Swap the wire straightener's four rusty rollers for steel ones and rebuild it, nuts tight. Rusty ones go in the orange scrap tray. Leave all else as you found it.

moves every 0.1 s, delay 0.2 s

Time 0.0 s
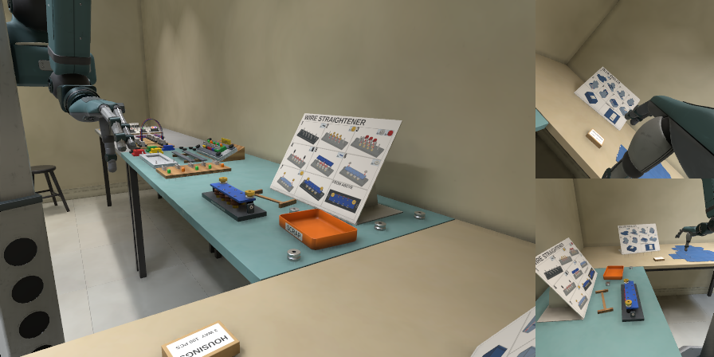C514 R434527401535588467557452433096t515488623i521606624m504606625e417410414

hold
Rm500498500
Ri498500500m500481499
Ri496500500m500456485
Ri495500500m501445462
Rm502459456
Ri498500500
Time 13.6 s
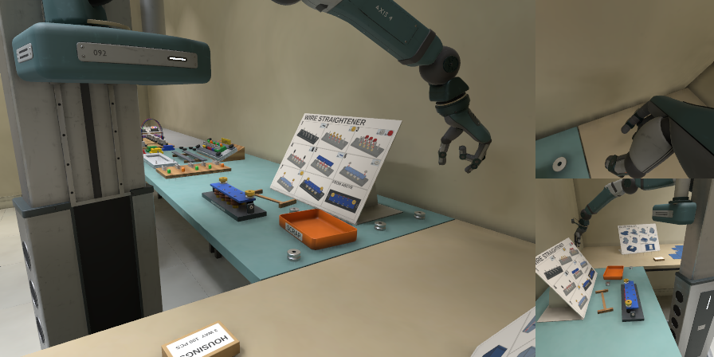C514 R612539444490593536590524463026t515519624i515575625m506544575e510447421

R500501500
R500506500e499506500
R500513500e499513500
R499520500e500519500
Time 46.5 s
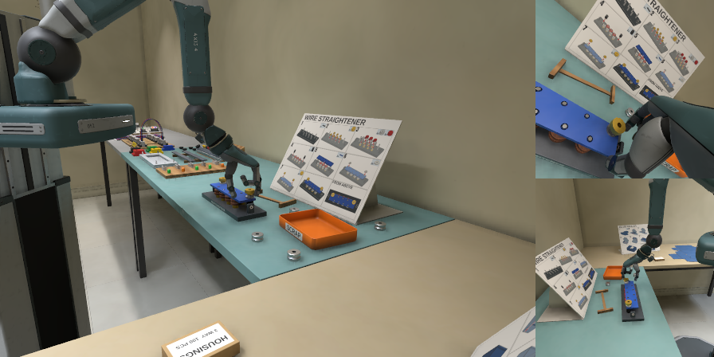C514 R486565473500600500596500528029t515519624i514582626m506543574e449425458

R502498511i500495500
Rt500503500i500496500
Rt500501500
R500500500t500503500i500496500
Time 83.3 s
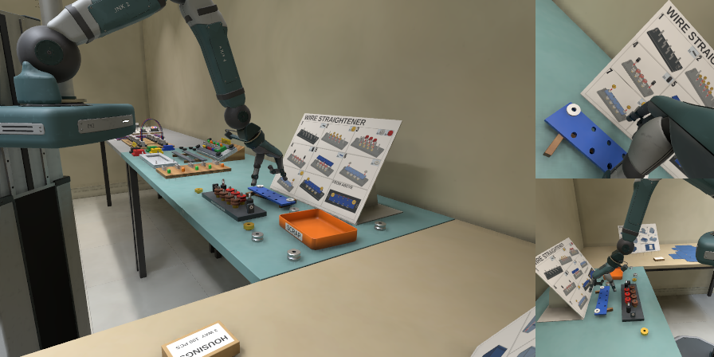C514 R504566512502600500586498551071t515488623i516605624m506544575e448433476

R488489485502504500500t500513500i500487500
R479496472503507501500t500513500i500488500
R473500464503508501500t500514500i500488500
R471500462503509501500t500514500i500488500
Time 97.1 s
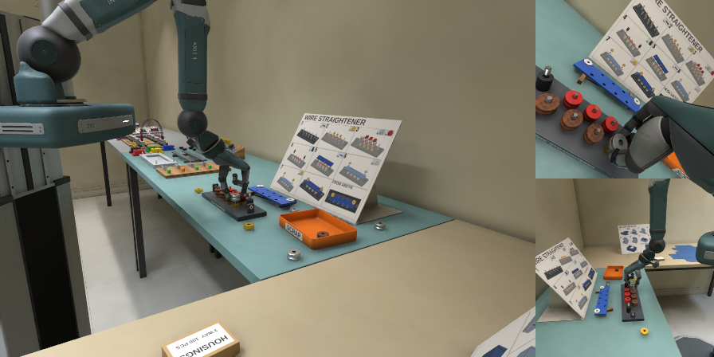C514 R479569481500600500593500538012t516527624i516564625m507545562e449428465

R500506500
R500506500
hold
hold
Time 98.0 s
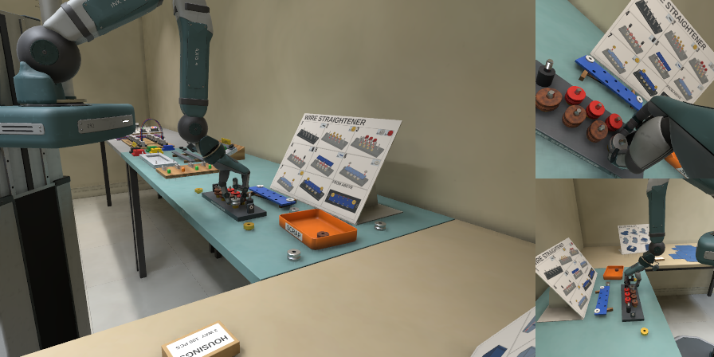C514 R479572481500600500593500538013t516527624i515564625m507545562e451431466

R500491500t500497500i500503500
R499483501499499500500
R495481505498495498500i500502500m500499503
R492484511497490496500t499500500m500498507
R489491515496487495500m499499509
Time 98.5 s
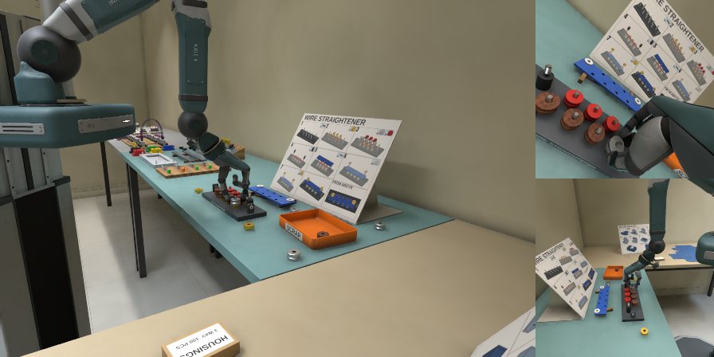C514 R479568482500600500592500538018t516524624i515568625m507545562e449428465

R488498517496486495500
R490504514497489495500m500500502
R492509510498492497500m500500502
R496507505499496498500m500500502
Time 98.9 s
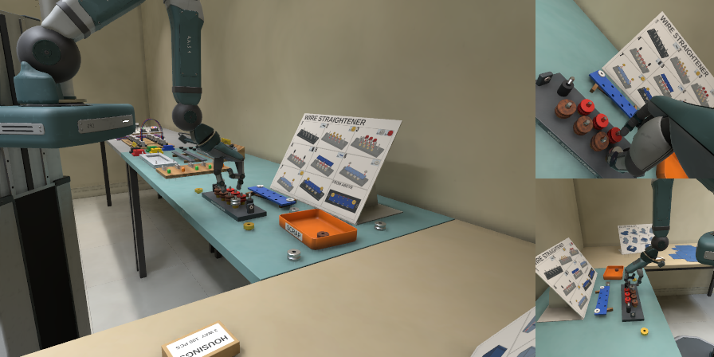C514 R475564487507600495584497554018t515524624i515569625m506543571e445424469

R499502502
R499500501500500500500m500500502
hold
R500501500
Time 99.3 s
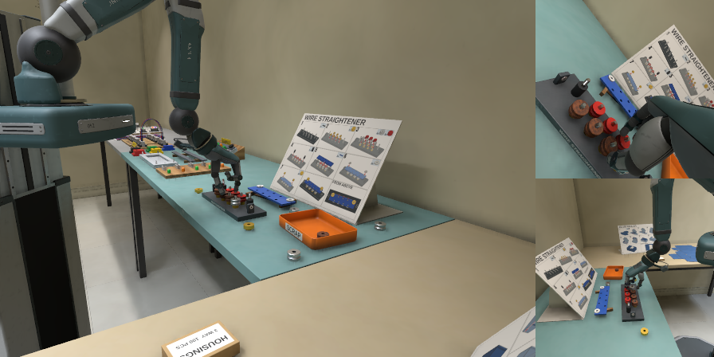C514 R473567489511599494580495560018t515524624i515569625m506543573e446427472

R500504500
R499507500
R500510500
R500511500
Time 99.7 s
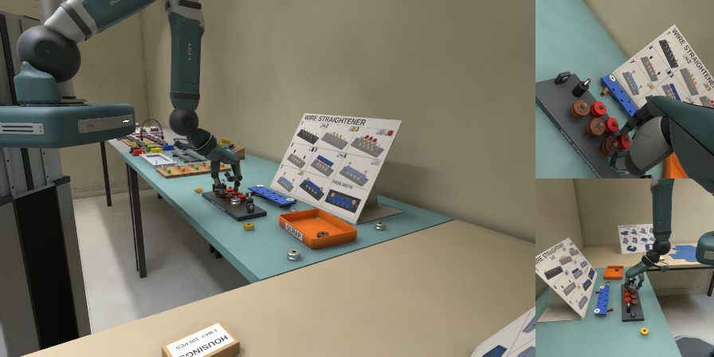C514 R473567490511599494580495560018t515524624i515569625m506543574e446428472

R500510500
R499507501500499500500
R499504501
R499502501
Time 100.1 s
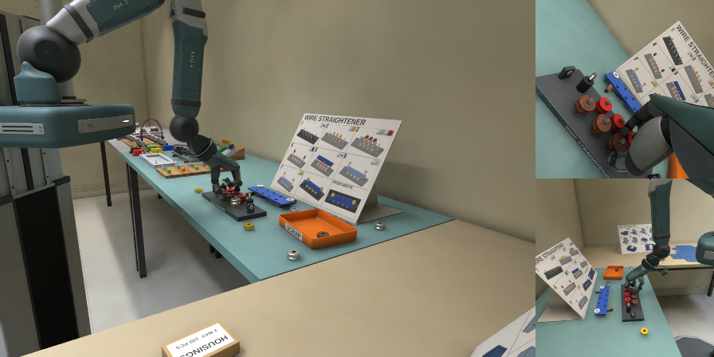C514 R473572490511599494580495560018t515524624i515569625m506543574e449432474

hold
hold
Rt500505500
hold
hold
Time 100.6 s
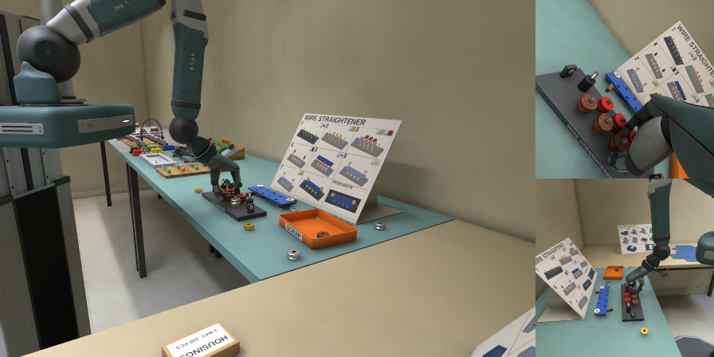C514 R473572490511599494580495560017t515524624i515569625m506543574e449433474

Rt500504500
Rt500503499i501496499
Rt501512497i502487497m500501498
Rt502520493i504479493m500500497
Rt503523492i504477493m500500497
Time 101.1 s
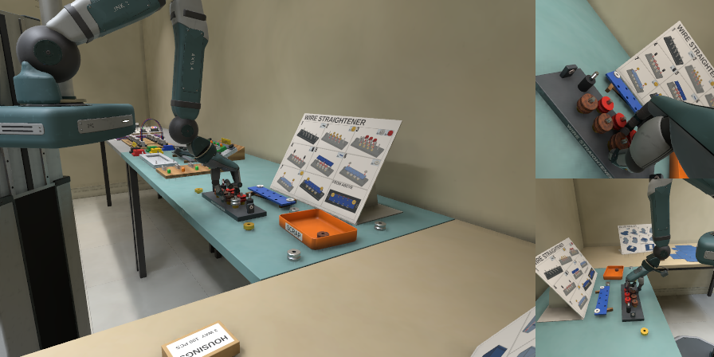C514 R473572490511599494580495560013t515528624i515569625m506543574e449433474

Rm500500497
R499500501m500500497
R499498501m500500497
R499494501m500500497
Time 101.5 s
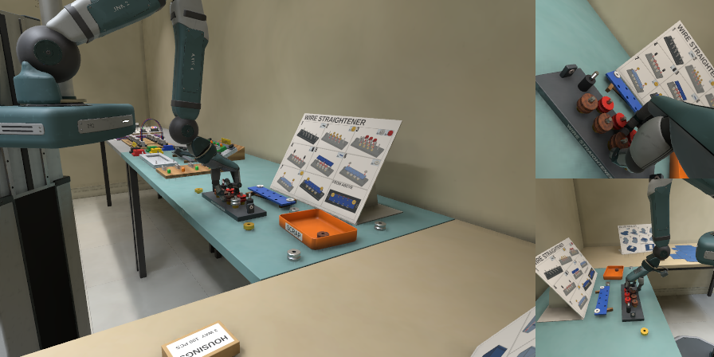C514 R473572490511599494580495560010t515530624i515566625m506543571e449433474

R499490501
R499485501i503478492m500500497
R499482501
R500479501
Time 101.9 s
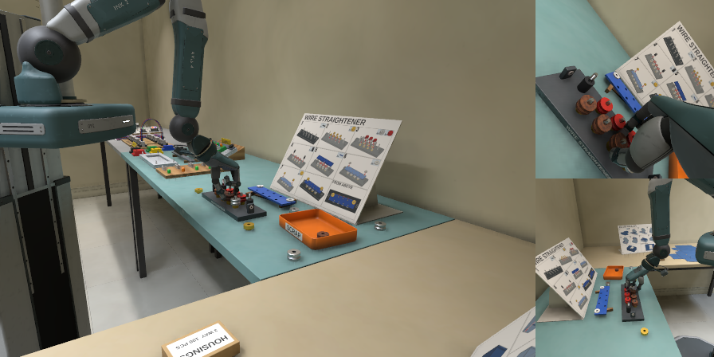C514 R473571490511599494580495560010t515530624i516566625m507543567e448431474

R500482500m500501498
R499489500
Rt501516495i503485495m500501498
Rt500513496i502488496m500501499
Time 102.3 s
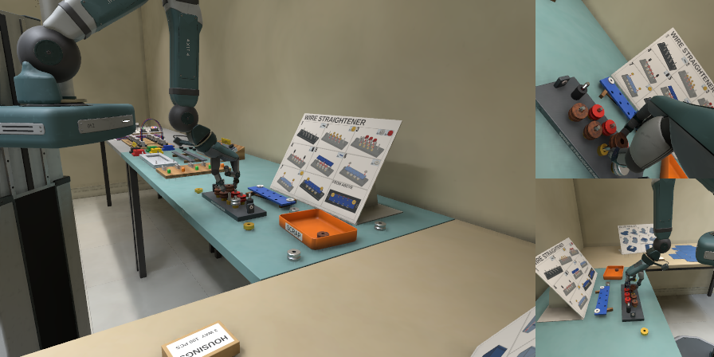C514 R473565490511599494580495560010t516530624i515566625m507543565e443424471

Rt501515495i503485495
R502496498500501500500t501516495
R507490495500502500500i502484495
R517489487500505500500i502485496
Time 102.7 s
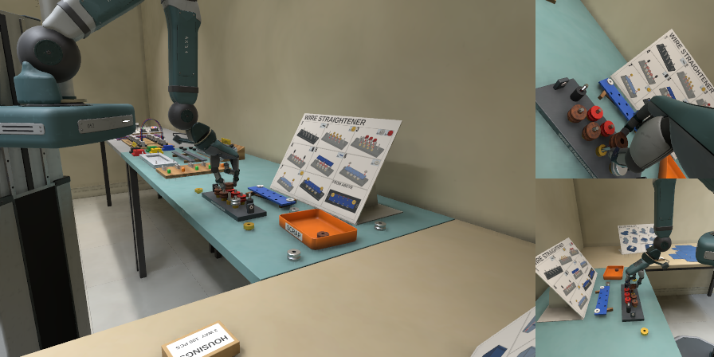C514 R473563490511599494580495560011t516530624i515567625m507545563e443424471

R530493477499509501500t501514496i502486496
R540498470499512501500t500513496
R544500467500512501500t500512497i501487497
R545500465499512500500
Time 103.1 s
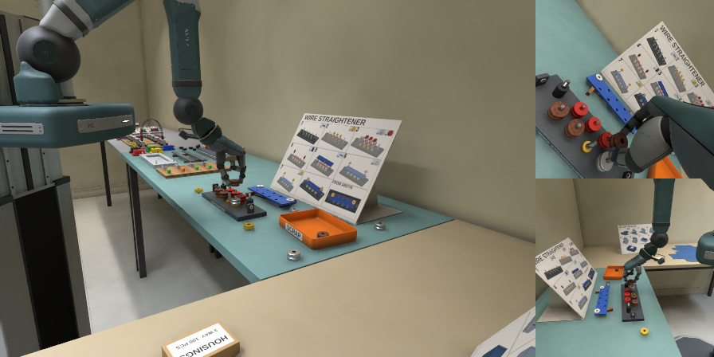C514 R480560485510599492584496554011t516530624i516567625m507545563e443421465

R545499464499511500500
R546499464499511501500i502488497
R545499464500510501500t500512497
R545500464500510500500
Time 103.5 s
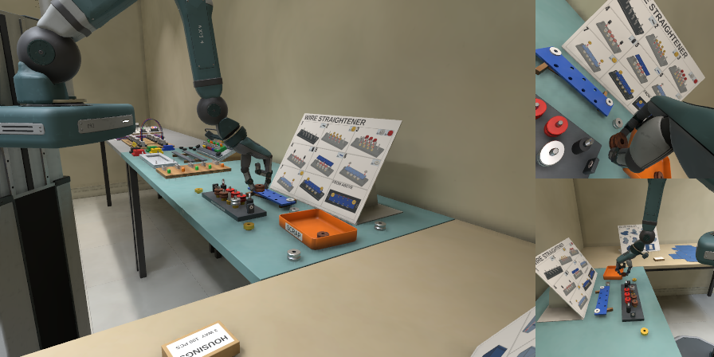C514 R498560471507599490592497539012t516529624i515566625m507545563e448423455

R545499464499509500500
R545500464499508501500
R545500465499507500500
R540507468500507500500
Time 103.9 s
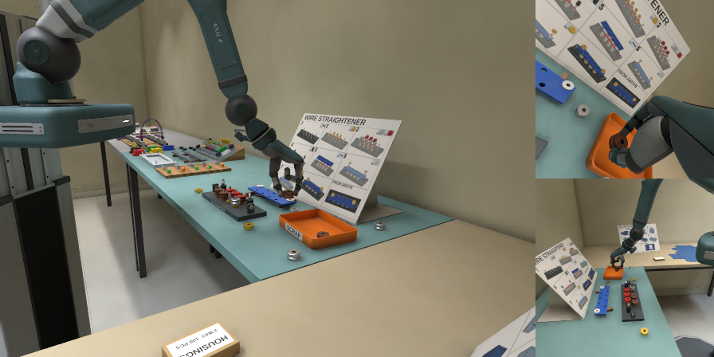C514 R515560458504599490596499526012t516529624i515566625m507545563e453427447

R533518473500505500500
R523527481500503500500
R511533490
R503531497
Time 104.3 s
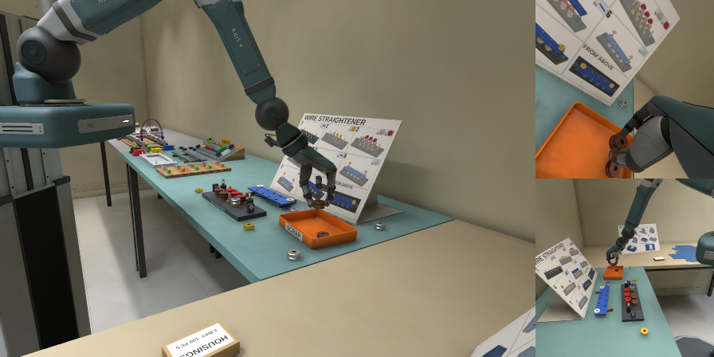C514 R534563443501599489599500516012t516529624i515567625m507545563e459435440

R500524499500500499500
R499515500t500506499i501494499
R499507500t500501500i500499500
Rt500498500i500502500
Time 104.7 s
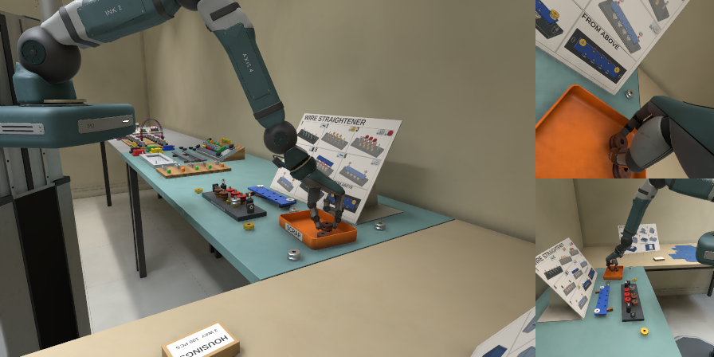C514 R537576440501599488599500514012t516529624i515567625m507545563e465446439

Rt500497500i500504500
hold
Ri500502500
Rt500497500i500499500m500499505
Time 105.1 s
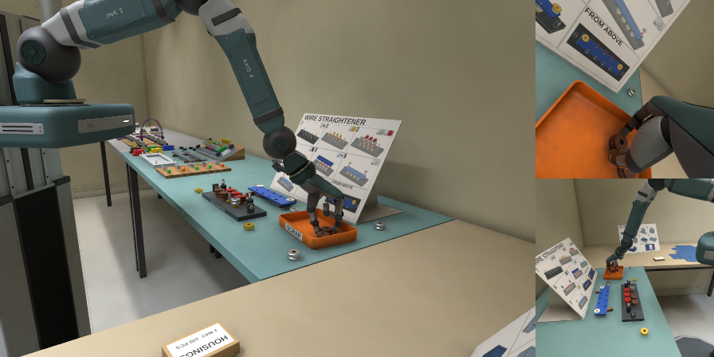C514 R537577440502599488599500514015t515527624i515569625m507545563e465448439

R500495500t500496500i500501500m500498507
R500486500m500498507
R499474501m500500506
R498465504m500500505
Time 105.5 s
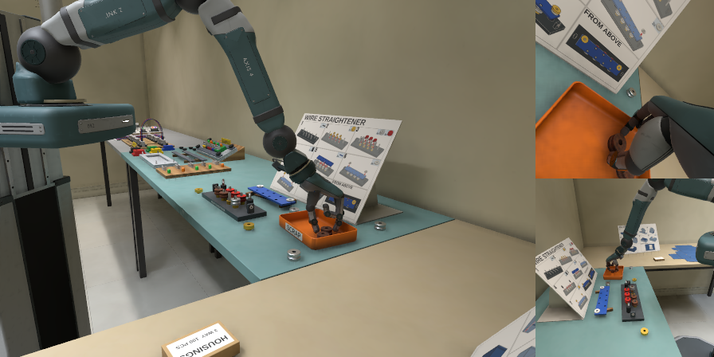C514 R537576440502599488599500514019t515523624i515571625m507543568e465447439

R494464513501499500500t500496500i500503500m500500502
R487472527502498501500i500503500m500500502
R482483540503497501500
R480492547504496501500
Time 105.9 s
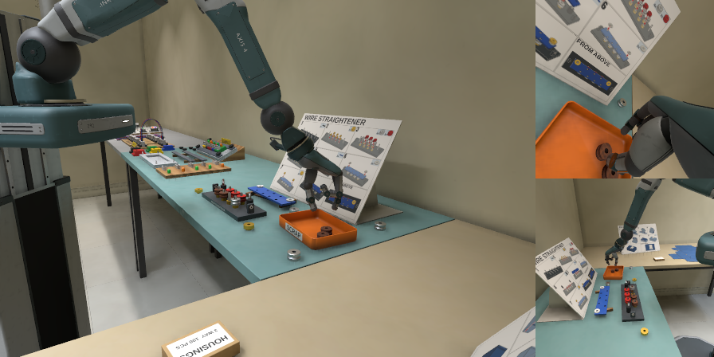C514 R535562444502599490599499515023t515520624i515573625m507543573e460437440

R479498550504496501500
R478501551504496501500
R479507547504496501500
R482517539503496501500
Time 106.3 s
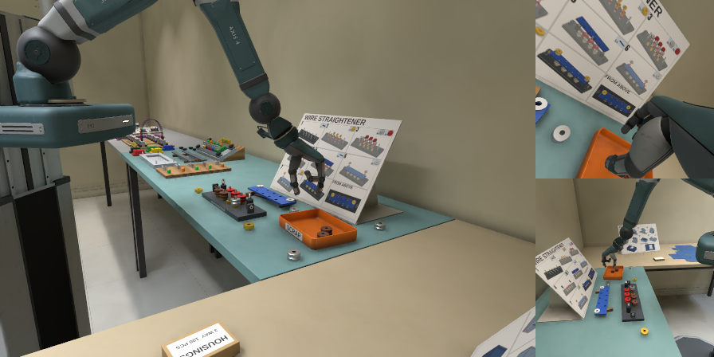C514 R527559464501600495598500521026t515519624i515575625m507543574e456430449

R488524527502498501500
R495524514502499501500
R498518505
R499508502
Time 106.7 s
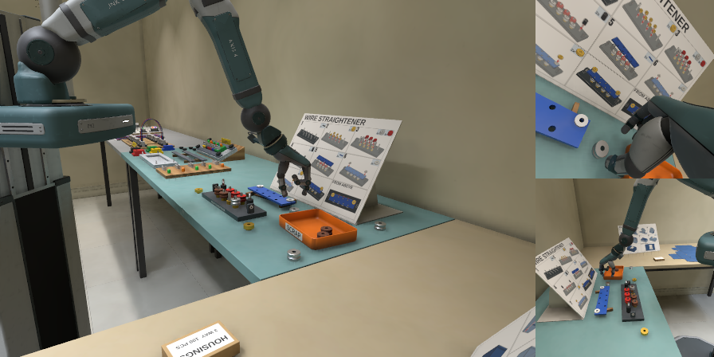C514 R521567478500600499597500525026t515519624i515575625m507543574e456434457

hold
hold
R500500500
R500505500t500501500i500499500
R501513500
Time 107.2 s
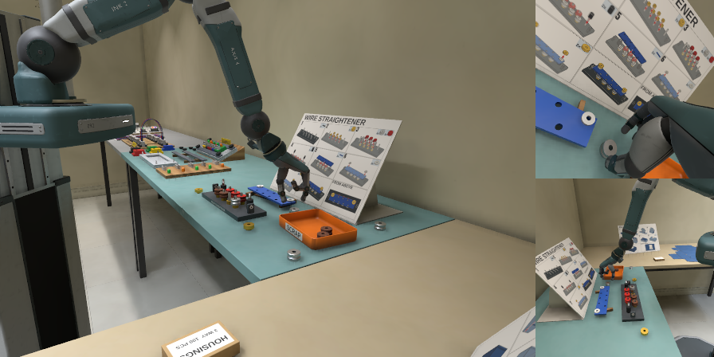C514 R520570479500600500597500525026t515519624i515575625m507543574e458437458

R502518500500500500500
R501519499t500501500
R500514499
hold
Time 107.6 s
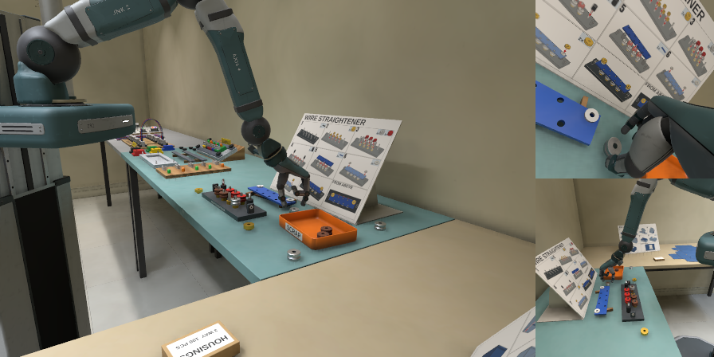C514 R521575479500600500597500525024t515519624i515574625m507543574e460441459

R500501500
R500500500
hold
Rt500505500i500495500
hold
Rt500505500i500495500
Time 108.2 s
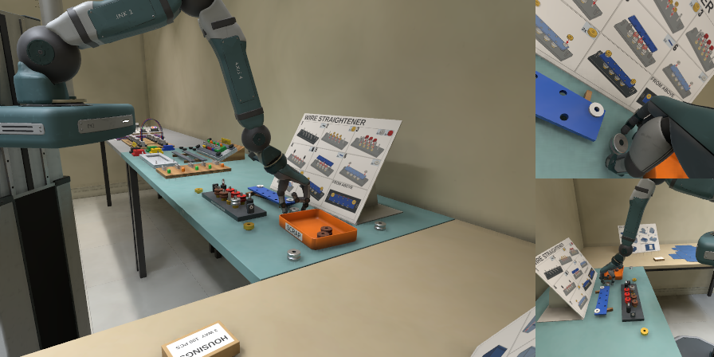C514 R521578479500600500597500525024t515520624i515574625m507543574e461444459

Rt500504500i500494500
Rt500504500
Rt500504500i500494500
Rt500501500i500498500
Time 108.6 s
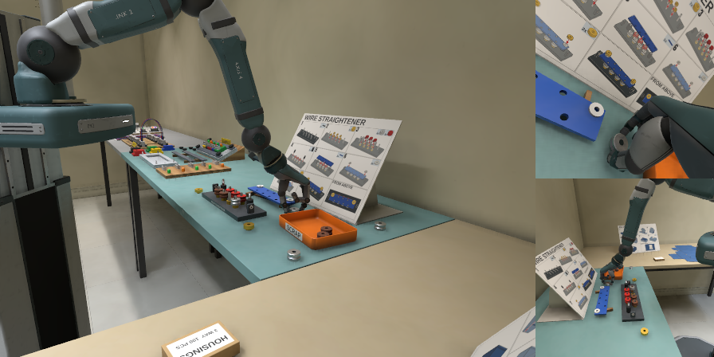C514 R521578479500600500597500525015t515525624i515568626m507543574e461444459

Rt500505498i501494498m500500499
Rt501510497i502489497m500500497
Rt501514496i502487496
R500494500m500500497
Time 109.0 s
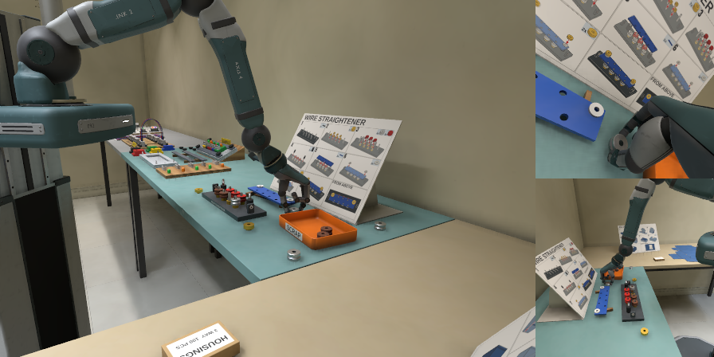C514 R521578479500600500597500525013t515527624i515565625m507543574e461444459

R500485500m500500497
R498474500m500500497
R495464501m500500497
R485463504500498500500
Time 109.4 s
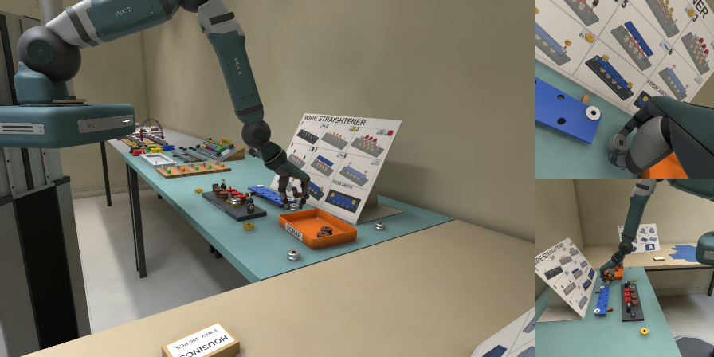C514 R521574479500600500597500525011t516528624i515564625m507543570e460442459

R470470507500496500500m500500497
R457481509500495500500
R449491511500494500500m500500497
R446498513500493501500
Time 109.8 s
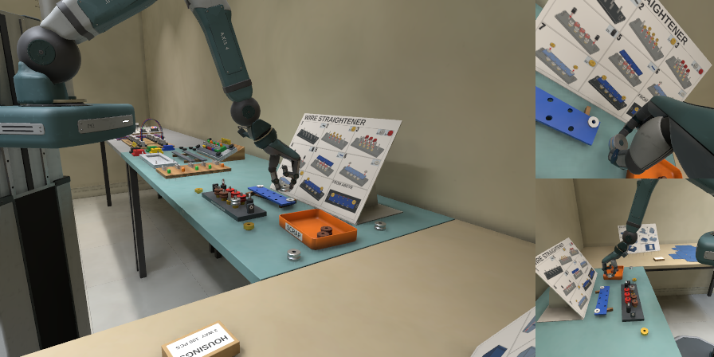C514 R512561481500600500596500529011t515528624i515564625m507543566e452429459

R445501513500493501500
R446501513500492501500m500501498
R447501513500491500500
R457506511500493500500
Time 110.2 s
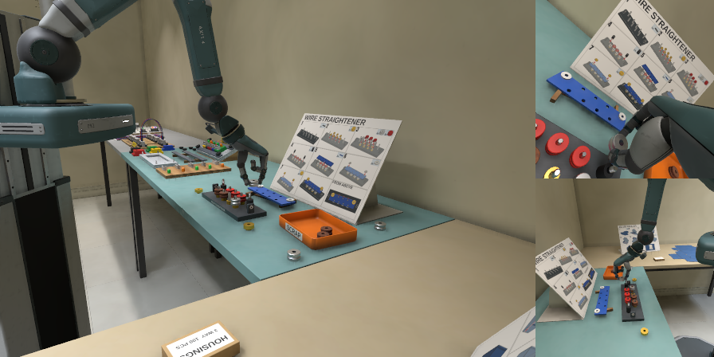C514 R489559486500600500592500538011t515528624i515564625m507543564e445422463

R474513507500496501500
R489514504500498501500
R496508502
hold
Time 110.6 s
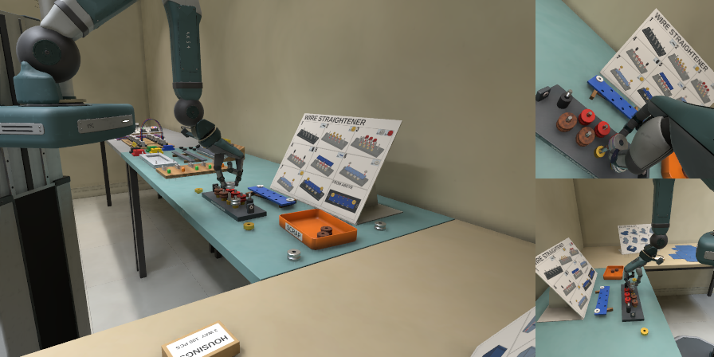C514 R474563489500600500589500546012t516528624i515564625m507544563e442422468

hold
hold
R500501501
R500503501
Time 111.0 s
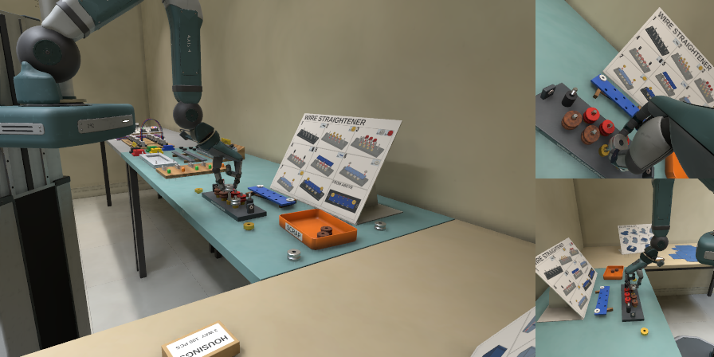C514 R473564490500600500588500547012t515528624i515564625m507544563e443424470

R500505501
R500506500
R500506500
R500505500
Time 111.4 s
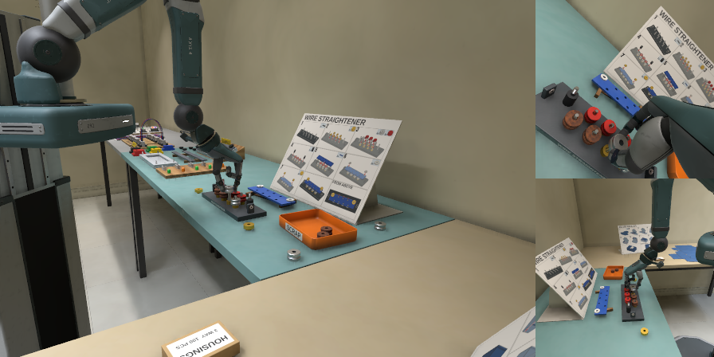C514 R473566490500600500588500547012t515528624i515564625m507544563e444425470

R500505500
R499506500
R499506499
R500505500
